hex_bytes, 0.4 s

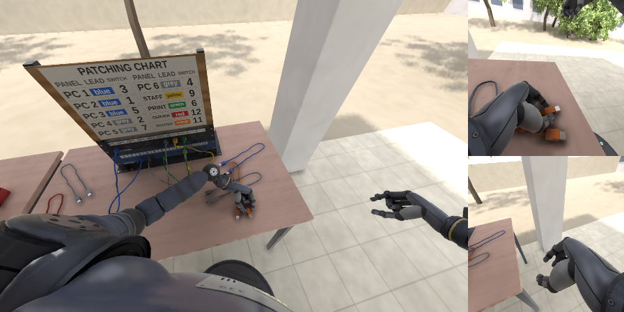R 443 470 197, -58 77 29, 45 0 90, 17, tips 15 25 124, 15 69 126, 6 43 74, -10 40 66, -22 39 60. L 57 649 252, 24 72 -65, -94 0 -35, 3, tips 16 -34 123, 16 -61 124, 7 -43 65, -9 -40 58, -21 -40 53. Base. Head 18 50. Camera 1462, 0 76 65, 100 0 0

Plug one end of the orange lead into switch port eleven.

800800800800800800D3E8008008008008008008008008008008008008008008008648AE56480C7FD7F4FFF8007EE7F880380C8038017F17E77FB7F57F27FB7F37F8800800800800800
